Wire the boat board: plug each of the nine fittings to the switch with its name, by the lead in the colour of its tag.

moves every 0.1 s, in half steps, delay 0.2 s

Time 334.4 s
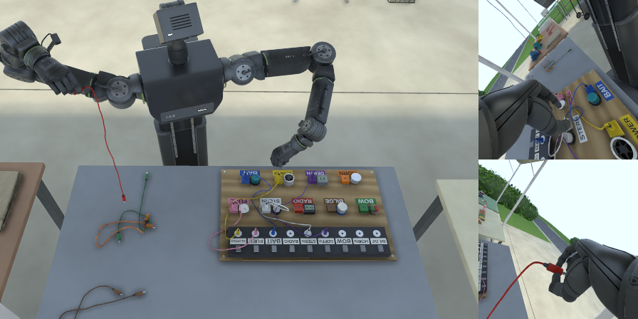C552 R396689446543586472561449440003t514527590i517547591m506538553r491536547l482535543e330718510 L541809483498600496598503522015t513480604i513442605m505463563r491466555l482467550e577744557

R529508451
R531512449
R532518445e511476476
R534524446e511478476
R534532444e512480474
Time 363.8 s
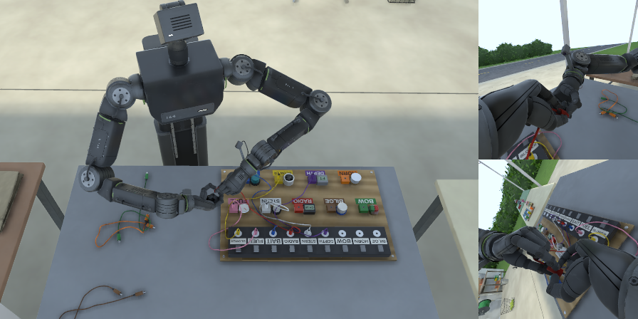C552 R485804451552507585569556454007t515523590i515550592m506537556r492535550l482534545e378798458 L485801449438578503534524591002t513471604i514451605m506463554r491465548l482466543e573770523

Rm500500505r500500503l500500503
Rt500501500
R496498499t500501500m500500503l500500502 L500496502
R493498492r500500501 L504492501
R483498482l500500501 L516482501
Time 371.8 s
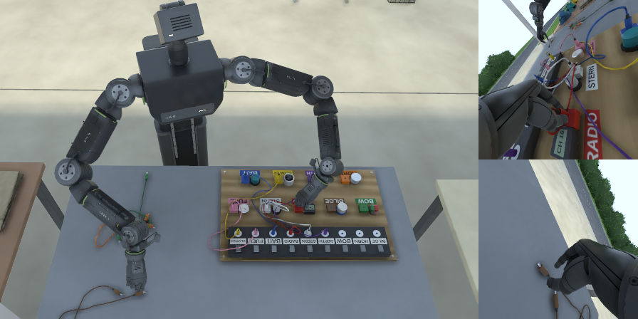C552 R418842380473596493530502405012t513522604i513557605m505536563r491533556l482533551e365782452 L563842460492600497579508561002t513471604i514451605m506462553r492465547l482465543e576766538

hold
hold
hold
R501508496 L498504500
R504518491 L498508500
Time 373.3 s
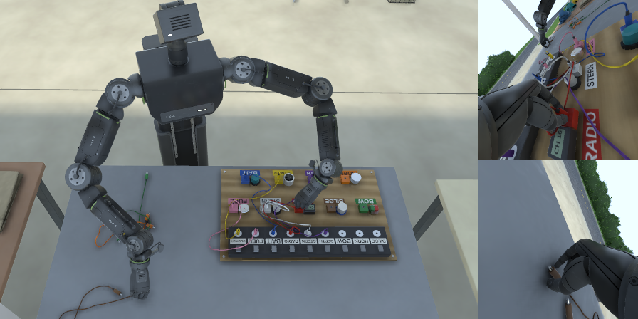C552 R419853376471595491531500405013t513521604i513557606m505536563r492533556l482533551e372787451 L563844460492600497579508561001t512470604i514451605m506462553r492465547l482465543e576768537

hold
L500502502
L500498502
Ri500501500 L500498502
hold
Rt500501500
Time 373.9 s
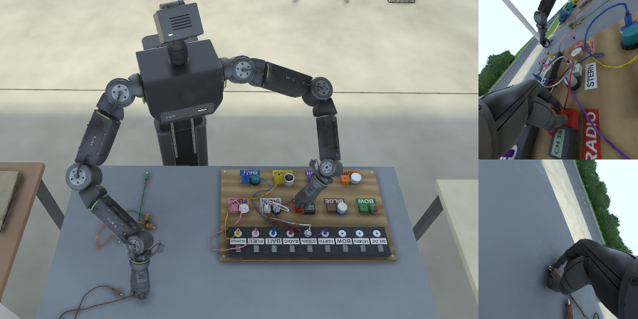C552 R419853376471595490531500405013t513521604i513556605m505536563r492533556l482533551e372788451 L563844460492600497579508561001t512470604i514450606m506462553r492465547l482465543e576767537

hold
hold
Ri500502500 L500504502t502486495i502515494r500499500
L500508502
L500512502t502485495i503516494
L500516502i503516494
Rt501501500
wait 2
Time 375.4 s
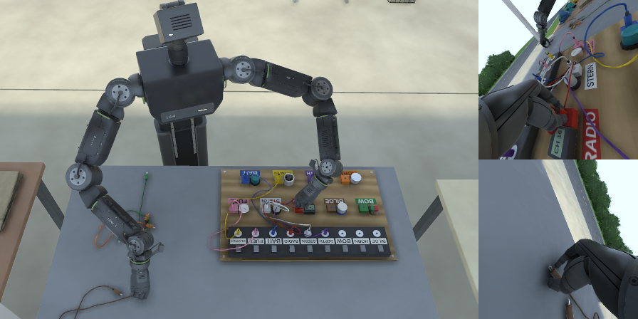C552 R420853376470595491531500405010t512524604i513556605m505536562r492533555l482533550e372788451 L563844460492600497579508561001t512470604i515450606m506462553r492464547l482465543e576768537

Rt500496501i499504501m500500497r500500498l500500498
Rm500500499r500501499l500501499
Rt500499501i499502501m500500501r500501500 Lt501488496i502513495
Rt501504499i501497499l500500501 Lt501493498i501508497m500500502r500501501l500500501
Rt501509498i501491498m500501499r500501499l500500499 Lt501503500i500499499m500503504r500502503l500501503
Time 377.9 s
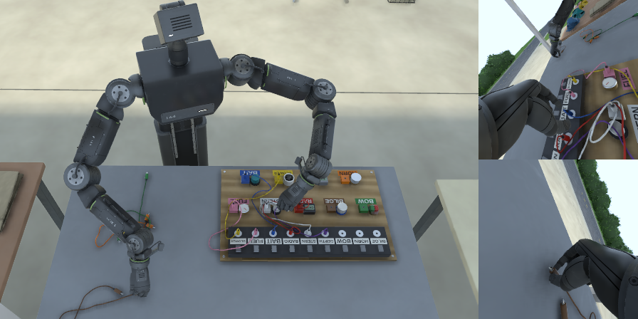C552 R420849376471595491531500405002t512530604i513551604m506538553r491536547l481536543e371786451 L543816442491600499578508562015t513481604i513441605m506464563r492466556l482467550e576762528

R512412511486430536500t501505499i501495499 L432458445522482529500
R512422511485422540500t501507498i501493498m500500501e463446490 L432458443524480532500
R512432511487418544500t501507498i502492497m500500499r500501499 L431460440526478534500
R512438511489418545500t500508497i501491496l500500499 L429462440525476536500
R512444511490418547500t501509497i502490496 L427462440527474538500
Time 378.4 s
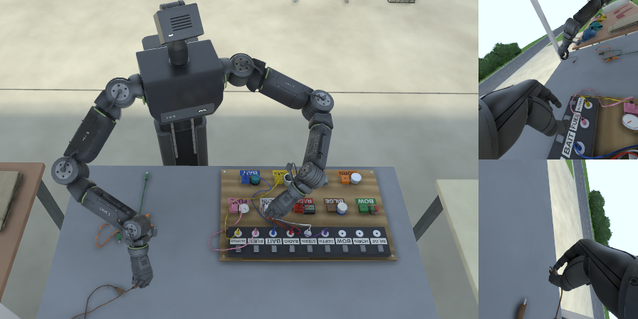C552 R422831377461587470563502423002t513530604i513551605m506538555r491535549l482534544e364778450 L529808431472595510569512572015t513481604i513441605m506464563r492466556l482467550e573764515

R510446510492418547500t501510497i501491497m500500499r500500499 L427464440528474541500
R510448510492420549500l500501500 L423464439530472543500
R510450510491420551500 L421466436529472545500e456514438
R510452510491422553500 L417466436531470547500
R508454510491422553500 L412466432532468550500
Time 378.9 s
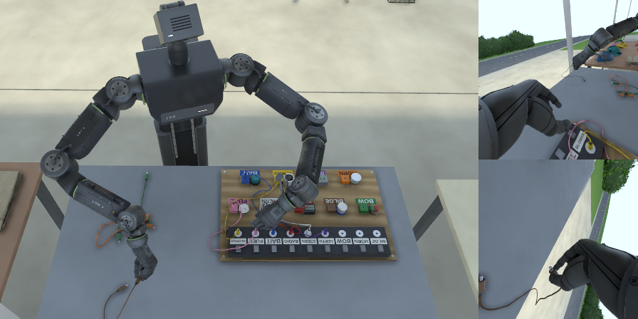C552 R424820378460570442591524466001t512530604i513550605m506538553r491536547l482535543e359768448 L514800418445581520551514585015t513481604i513441605m506464563r492466556l482467550e566767502

R508454510490422555500 L405464429536466554500
R509454508490424557500 L397464425537462557500
R511454508488424557500 L386464419540458562500
R511454508486424556500 L377462415542454564500e424526445
R509454508484424556500 L369462411542452564500e416522443
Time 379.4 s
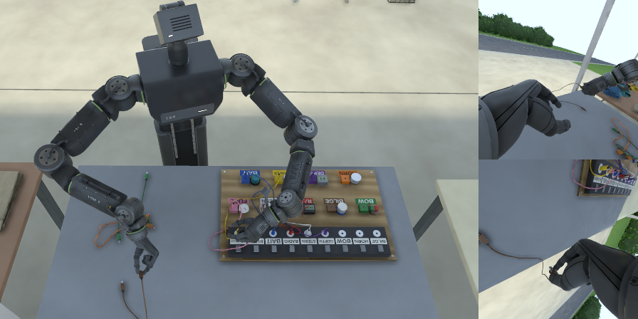C552 R426810378474553419582557511001t512530604i513550605m506538553r491536547l482535543e357760447 L495793403416551520527506596015t513481604i513441605m506464563r492466556l482467550e556771491

R509452506484426558500 L363464414542452564500e410518444
R511452506482426557500 L365466421539454557500e407514446
R511452506480424555500 L372470430534460550500e408506450
R513450505477422552500t501509497 L393476447524470534500e419498456
R515446505477424550500t501510497i502490497 L416482462512482519500e432492465
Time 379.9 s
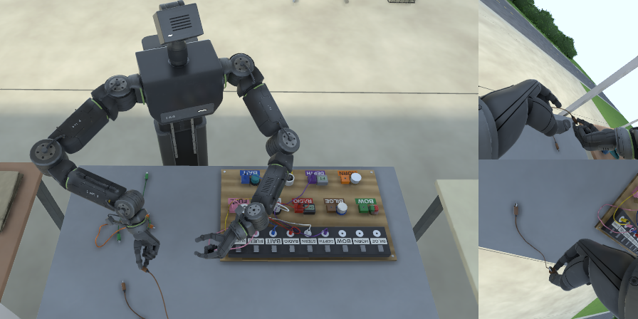C552 R429801379502538407542584535001t512530604i513550605m506538553r491536547l482535543e357753445 L469785385400508500499484599015t513480604i513441605m506464563r492466556l482467550e540775480

R520442504479432543500 L445488480
R523440505483444533500 L469492491
R528440504489464522500
R532440503494480511500t501506498i500493498e517472485
R535446501t501503499i499496499m500500501l500499500
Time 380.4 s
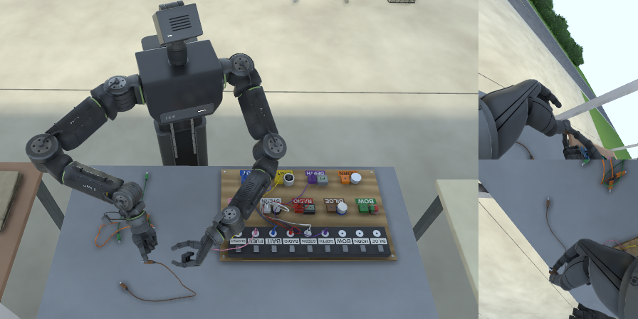C552 R433790379535530411499595532001t512530604i514550605m506538553r491536547l482535543e356747445 L455781378401497490491476597015t513480604i513441605m506464563r492466556l482467550e529774473

R535452499i500496499m500500502r500500501l501499501
R531464498
R529476498r500499502l501499502
R521486498
R515492499
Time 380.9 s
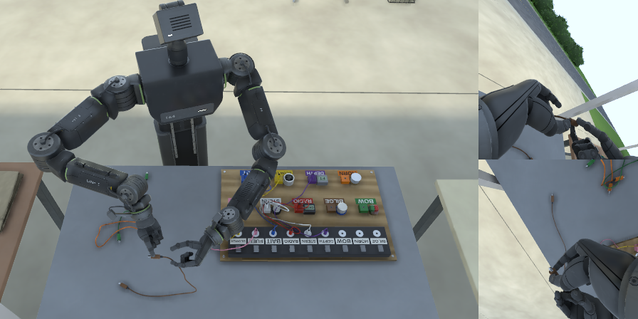C552 R440781379539530413494595530002t512529604i513550605m506538555r491536548l482534544e360742443 L455781378401497490491476597015t513480604i513441605m506464563r492466556l482467550e528774473

Rt502505499m500499501
R504498501
hold
hold
hold
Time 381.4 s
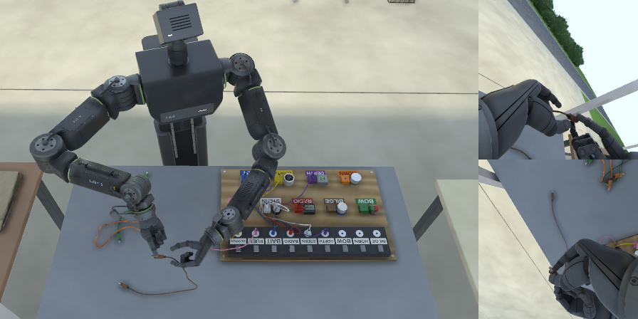C552 R442780378539530413494595530001t513529604i513551605m506537556r491535550l482534545e362742441 L455781378401497490491476597015t513480604i513441605m506464563r492466556l482467550e528774473

L501498504
hold
R503498505 L503498507
R505498505
hold
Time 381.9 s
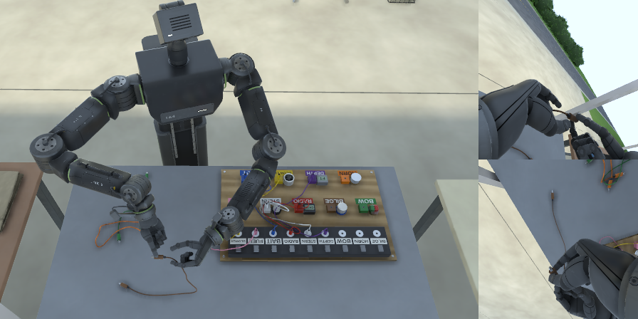C552 R442780378539530413494595530001t513529604i513551605m506537556r491535550l482534545e362742441 L455781378401497490491476597015t513480604i513441605m506464563r492466556l482467550e528774473

L503498505
hold
hold
L496498501
L488498499500502502500
L480498498500504502500
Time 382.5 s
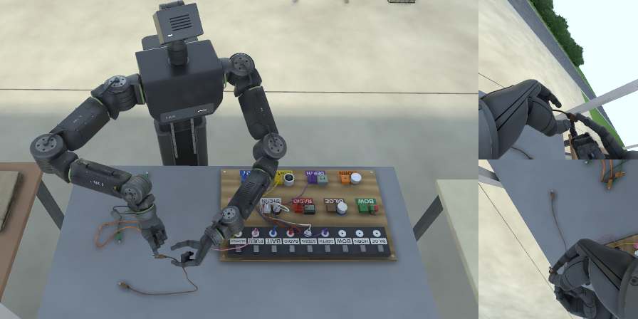C552 R442780378539530413494595530001t513529604i513551605m506537556r491535550l482534545e362742441 L455781378401497490491476597015t513480604i513441605m506464563r492466556l482467550e528774473

L474498499500504502500
L471498500500504502500
Rt500504499i501495498 L471498500
L475498501
L479496502
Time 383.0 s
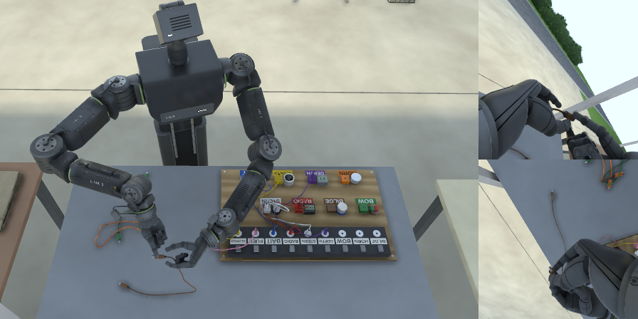C552 R442780378539530413494595530001t513529604i513551605m506537556r491535550l482534545e362742441 L451782377400496492494476597015t513480604i513441605m506464563r492466556l482467550e524774472

L485496503m499500500
hold
L495498503
hold
hold
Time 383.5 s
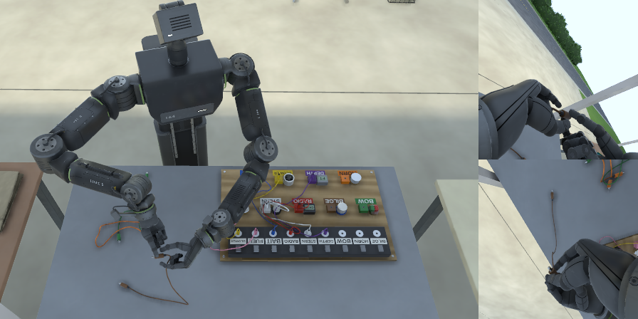C552 R442780378539530413494595530002t513529604i514550605m506537556r491535550l482534545e362742441 L447781377400495493494476597015t513480604i513442605m505464563r492466556l482467550e521775471

hold
hold
hold
Lm501500500
hold
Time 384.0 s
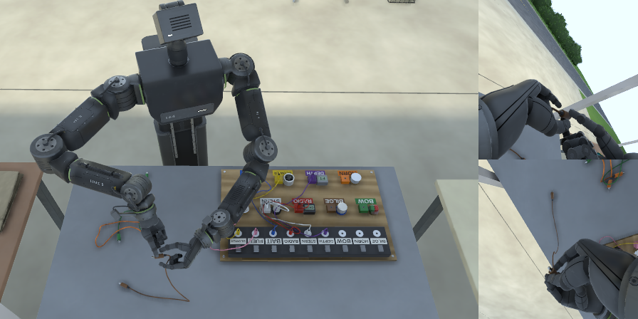C552 R442780378539530413494595530002t513529604i514550605m506537556r491535550l482534545e362742441 L447782377400496493494476597015t513480604i513442605m505464563r492466556l482467550e520775471

L501496504
hold
hold
Lt500498500i500501500
L499496504t500496500i500504500
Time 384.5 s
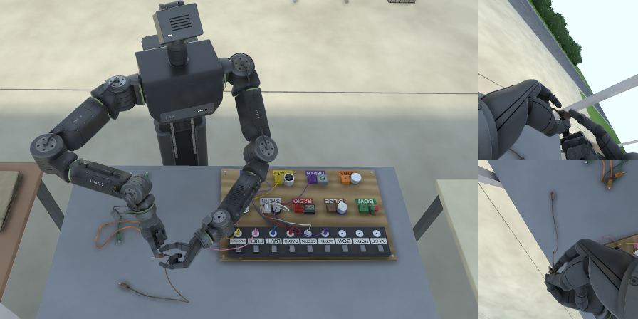C552 R442780378539530413494595530002t513529604i514550605m506537556r491535550l482534545e362742441 L447781377400496493494476597015t513480604i513442605m506464562r492466556l482467550e521774471

hold
Lt500496500i500504500
Lt499496500i500504500
L501498504i500504500
Lt499499500i500504500
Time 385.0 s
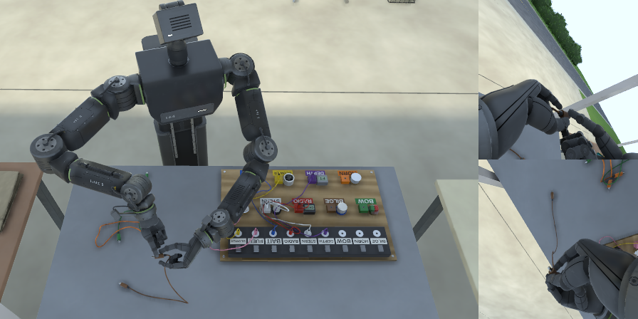C552 R442780378539530413494595530002t513529604i514550605m506537556r491535550l482534545e362742441 L447781377400496493494476597009t513476604i513446605m506464562r492466556l482467550e520774471

Lt500502500i500505500
Li501505500
Li501505500
Li501505500
Lt500496499i500503499
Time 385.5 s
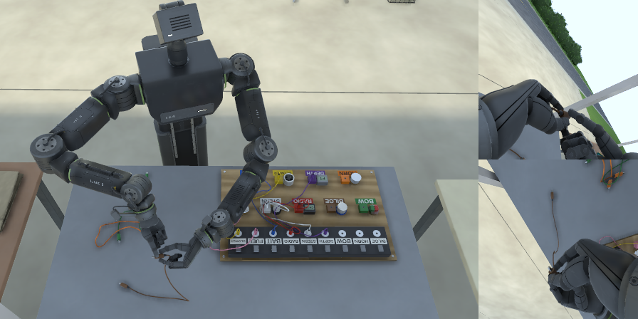C552 R442780378539530413494595530002t513529604i514550605m506537556r491535550l482534545e362742441 L447781377400496493494476597006t513476604i513451605m506464562r492466556l482467550e520774471

Rt498505499 Lt501491498i501508497m499500498r500500498l500500499
Lt501486497i502512495m500500497l500500498
R502498502 Lt501487497i502512495r500500497l501500498
Lm500500497l501500498
Lr500500498l501500498
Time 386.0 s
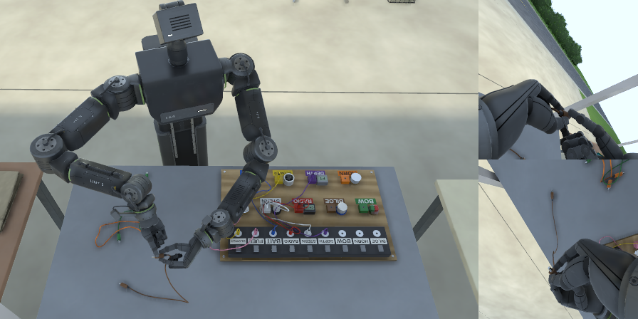C552 R442780379539530413494595530002t512529605i514550605m506537556r491535550l482534545e362742441 L447781377400496493494476597003t513475604i514454605m505463561r492466554l482467549e520774471

Lm500500497r500500498l500500498
Lr500500498l500500498
Rt500505498
Lm500500498r500500498l500500498
Rt500504499i500497500
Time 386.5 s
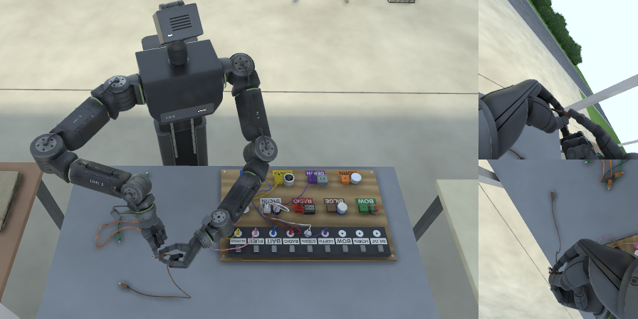C552 R442780378539530413494595530002t512529605i514550605m506537556r491535550l482534545e362742441 L447781377400496493494476597003t512474604i514454605m506463557r492467551l482467546e520774471

Rt500501500i500499500
Rt500499501i500500499 Lm500500498r500499498l500499499
Rt499498500i500501499
Rt499498500i500502500
Rt500497499i500503500 Lm500499498r500499499l500499499
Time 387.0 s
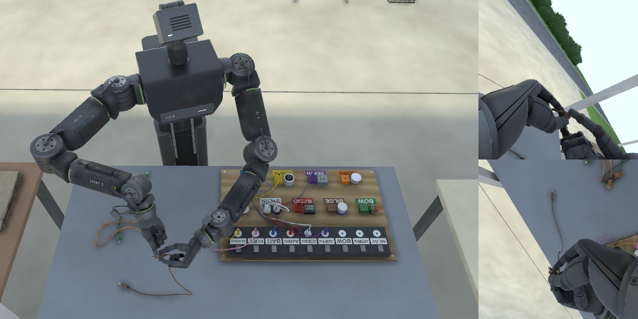C552 R442780379539530413494595530003t513528605i513551605m506537556r491535550l482534545e362742441 L447781377400496493494476597003t512474604i514454605m506463555r492466549l482467544e520774471

Rt500494500i500505501m500500501r500500501l500500501
Rm500500504r500499502l500500502
Rm500500505r500499504l500500503
Ri499501500m499500505r500499504 Lr499499499l500499500
R501498504
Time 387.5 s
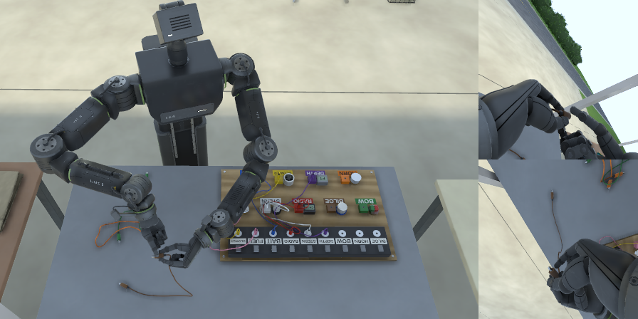C552 R442780378539530413494595530011t512522605i513556605m506536558r492534551l482534546e362742441 L447781377400496493494476597004t512474604i514454605m506462553r492465547l482466543e520774471

R498496510r500500502l500500501
R494494517m500500501l500500501
R484490527
R473486533
R458484534
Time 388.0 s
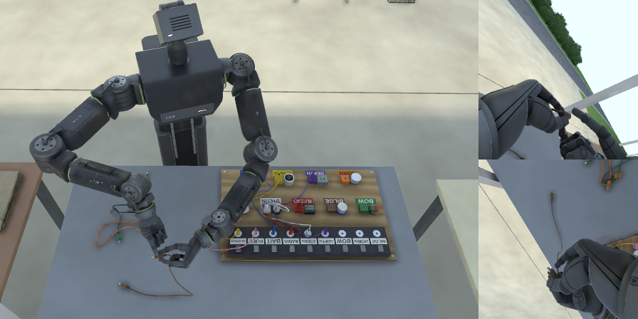C552 R442780380539530413494595530013t512521605i513557605m505536562r492534555l482534549e362742442 L447781377400496493494476597004t512474604i514454605m506462553r491464547l482465543e520774471

R445484529
R436486523
R431488518
R432490512
R439490510
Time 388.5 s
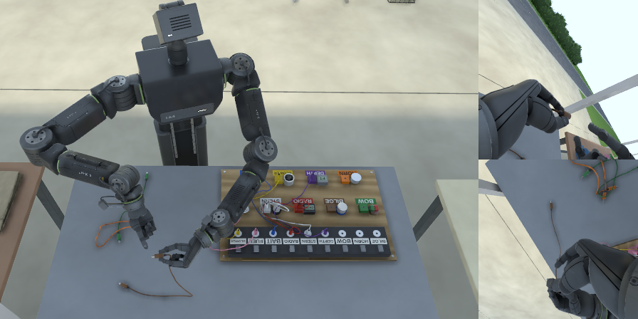C552 R432777385539530413494595530013t512521605i513557605m505536562r492534555l482534549e353741447 L447781377400496493494476597004t512474604i514454605m506462553r491464547l482465543e520774471

R452494504
R465496501
hold
hold
hold
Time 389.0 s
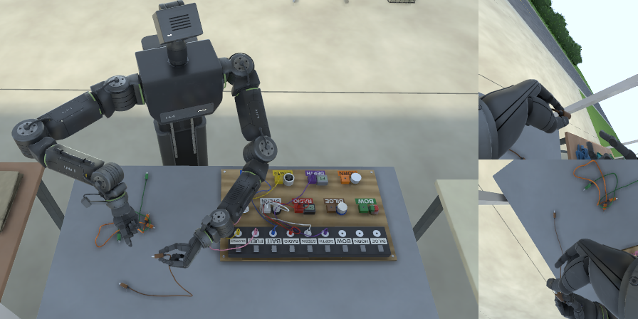C552 R422776386539529413494595530013t512521605i513557605m505536562r492534555l482534549e345742455 L447781377400496493494476597004t512474604i514454605m506462553r491464547l482465543e520774471

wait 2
Rt501497500i500505501
Rt500487502i499515502
Rt500476500i500524500
Rt500473498i500525498
Rt501479497i501518497
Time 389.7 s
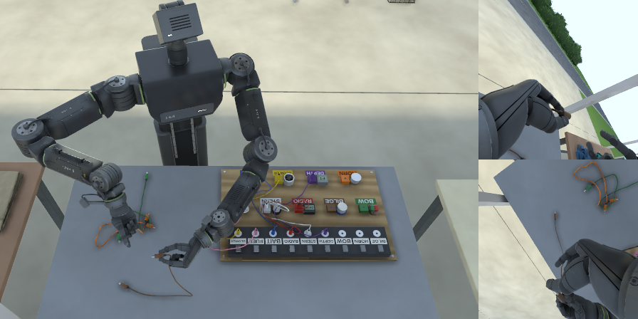C552 R420776385539530413494595530019t512518605i512562607m505536562r492534555l482534549e345742456 L447781377400496493494476597004t512474604i514454605m506462553r491464547l482465543e520774471

hold
Rt500495499
hold
R501498504500502500500t500502501i500497501l501499501
R499504504501508496500t500508501i500492500
R499512504502516488500t500511498i500488495
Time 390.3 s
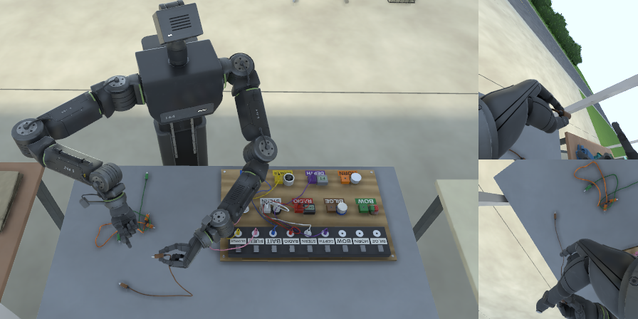C552 R421776385539530413494595530060t513489603i513588604m505536562r492534555l482534549e345742456 L447781377400496493494476597004t512474604i514454605m506462553r491464547l482465543e520774471

R497524505503532474500t500512494i500488490
R495534505506546462500i500489487
R492544507508558451500i500490491
R492550507510564445500i501490495
R492552507510568443500t498495491i501490499
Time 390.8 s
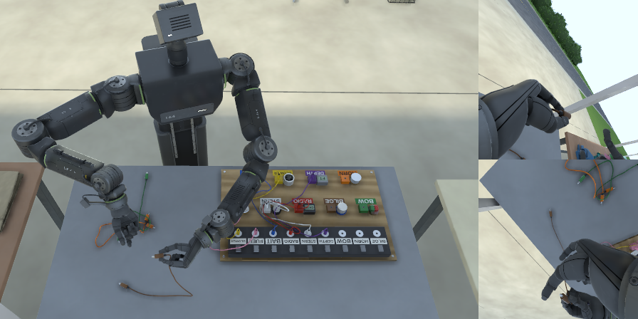C552 R420779385530528409509595531034t516508603i513572596m505536562r492534555l482533550e344743456 L447781377400496493494476597004t512474604i514454605m506462553r491464547l482465543e520774471

R492554507510568441500t499500487i501495500
R493554505510568441500t500507490i501495500
R493556505508568440500t501511494i500497500e505522497
R493554505508568442500t501510497
R493554505508568442500t500505499
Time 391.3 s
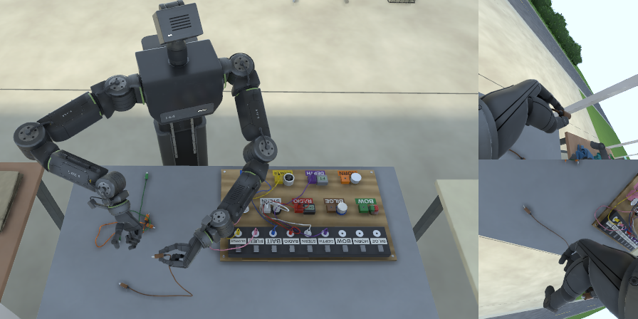C552 R417789386500528404551582525029t513507595i514560592m505536562r492534555l482533550e343748458 L447781377400496493494476597004t512474604i514454605m506462553r491464547l482465543e520774471

R493552505508568440500t500502500
R491554502508570440500t500501500
R491554502508570440500t501504500
R491554502508570440500t500501500i500499500
R490552500506570440500t500503499i501496499m500500499r500500499l500500499
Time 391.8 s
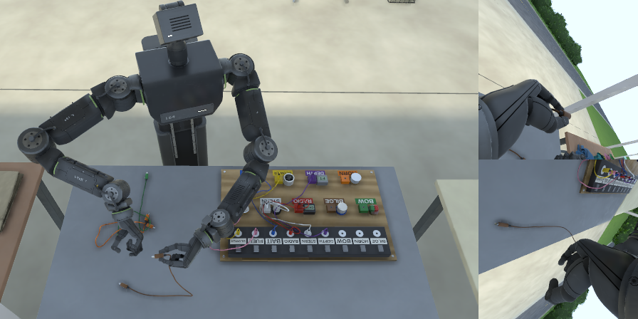C552 R414801386468542415586550493017t514517591i514558592m505536562r492534555l482533550e344753457 L447781377400496493494476597004t512474604i514454605m506462553r491464547l482465543e521775471

R490552500506570440500t500501500i500499500m500501500r500500501l499500500
R488552499506572440500t500503499i500498499m500500499r500500499l500500499
R488552499506572440500t500501500i499502500m500500501r500500501l500500501
R488552499508572440500i500502500
R488552499508570442500
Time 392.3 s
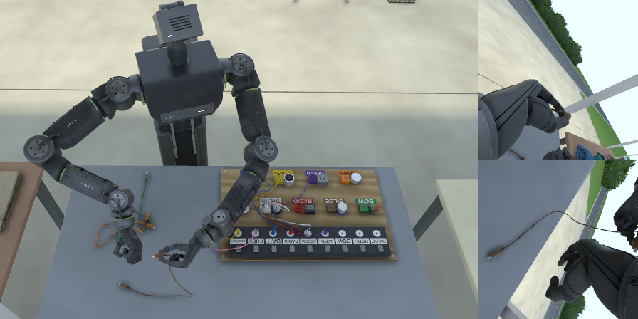C552 R411813386454563438586516452013t514521590i514556591m505537562r492534555l482533550e347761456 L447781377400496493494476597004t512474604i514454605m506462553r491464547l482465543e521775471

R487552501508570442500
R485550501506570442500e515528499
R485550501506572442500
R484550501508572442500
R484552501508572442500
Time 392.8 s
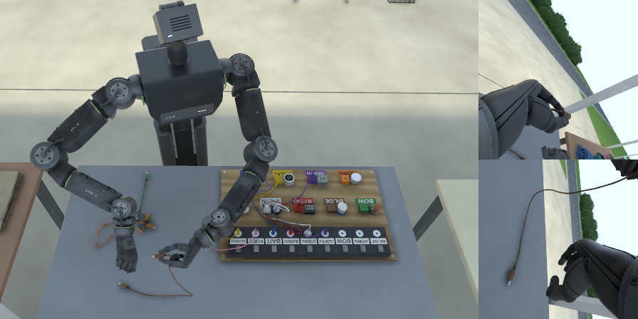C552 R408824386459584464555491417013t514521590i514557591m505536563r492534556l482533550e349768456 L447781377400496493494476597004t512474604i514454605m506462553r491464547l482465543e521775471

R484554501508570442500
R484554501508570442500
R485552501508570440500
R487550501510568443500
R487548501509562449500
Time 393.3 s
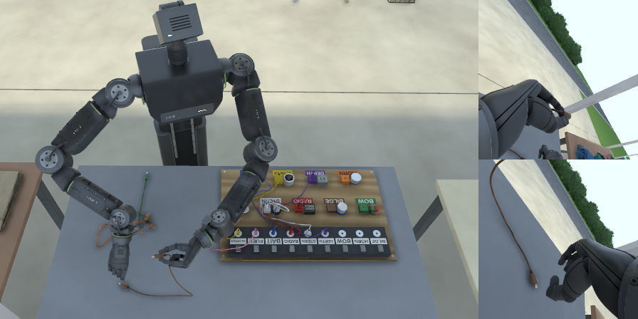C552 R406835386484597485504485401013t514521590i514557591m505536563r492534556l482533550e351773458 L447781377400496493494476597004t512474604i514454605m506462553r491464547l482465543e520775471

R489542502507552458500
R493536505505540468500e507516504
R495524503502526480500
R499516504
hold
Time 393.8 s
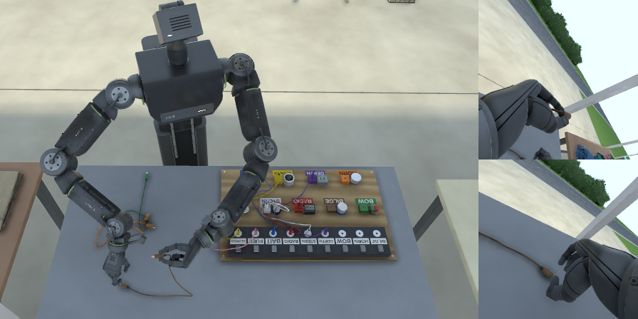C552 R404845387513599492462497408013t514521590i514557591m505536563r492534556l482533550e352778460 L447781377400496493494476597004t512474604i514454605m506462553r491464547l482465543e520774471

R502504502500502498500
R502500502
hold
hold
R497508495500498500500
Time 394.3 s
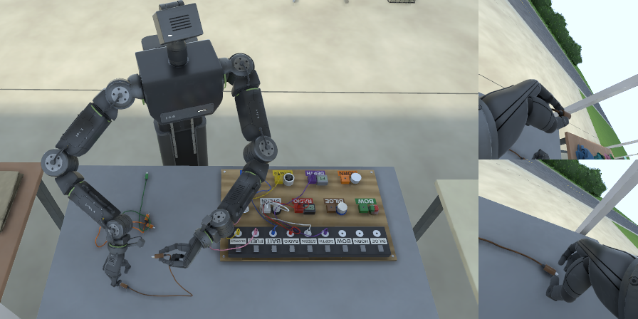C552 R404847387517598492456500410013t514521590i514557591m505536563r492534556l482533550e353779460 L447781377400496493494476597004t512474604i514454605m506462553r491464547l482465543e520775471

R494518489
R493530484
R493536486500498500500
R494536491
R497532495
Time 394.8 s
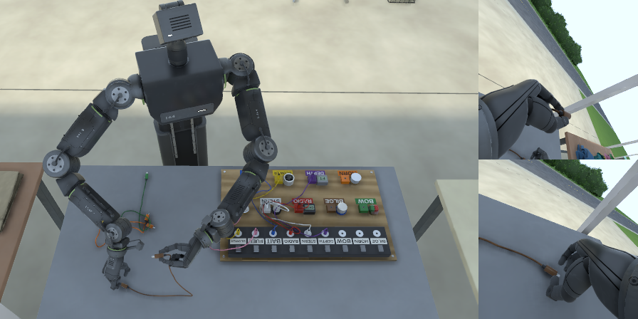C552 R403850385517598492457500410013t514521590i514557591m505536563r492534556l482533550e354780459 L447781377400496493494476597004t512474604i514454605m506462553r491464547l482465543e520775471

R498526498
R500518500
R500512500
R502508502
hold
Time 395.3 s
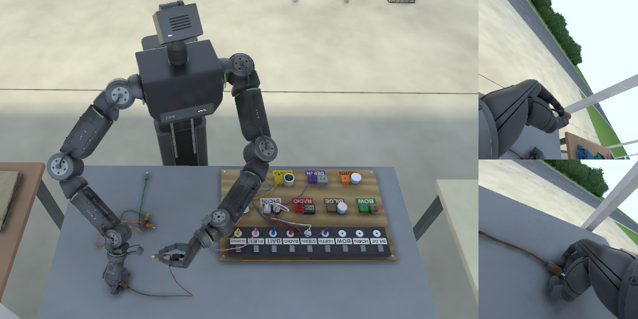C552 R402856383517598492458500409013t514521590i514557591m505536563r492534556l482533550e356783459 L447781377400496493494476597004t512474604i514454605m506462553r491464547l482465543e521774471

R500502502
hold
Rt500500501
hold
Ri499500501
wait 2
Rt500505500i500495500
hold
Ri501495500
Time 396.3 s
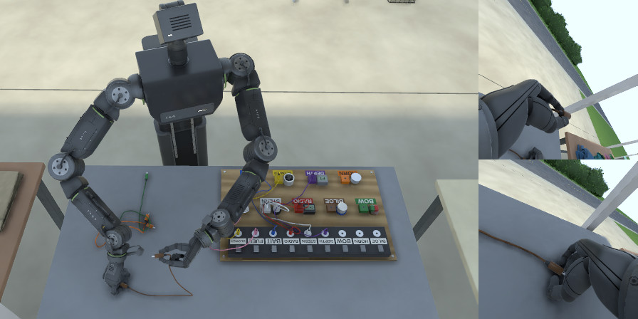C552 R402857383517598492458500409013t514521590i514557591m505536563r492534556l482533550e357784459 L447781377400496493494476597004t512474604i514454605m506462553r491464547l482465543e520775471

Ri500495500
hold
Rt500501500i500495500
Rt500502500i500495500
Rt500499500i500499500
